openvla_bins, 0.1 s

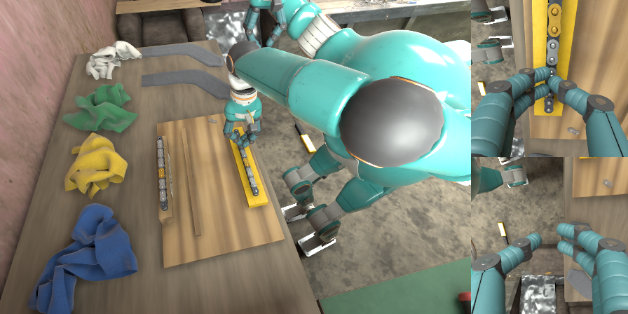R 75 -310 647, -1 61 79, -98 17 -14, 18, tips 0 -18 145, 12 17 146, -12 17 147. L 17 -46 655, -1 61 79, -97 17 -15, 0, tips 0 7 145, 12 -7 147, -12 -7 146. Base. Camera 550, 1 -61 -79

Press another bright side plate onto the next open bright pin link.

128 128 128 128 128 128 36 128 128 128 128 128 128 128 128 128 128 129 130 128 128 128 0 128 128 128 128 128 128 128 128 128 128 128 128
